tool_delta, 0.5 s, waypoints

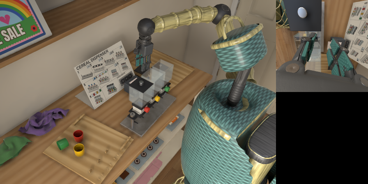R 51 853 1159, -4 100 2, -61 -4 79, 40. Base. Camera 1229, 2 67 74, 100 -3 0

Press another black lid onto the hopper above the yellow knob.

R380635587502499499500 B500500500
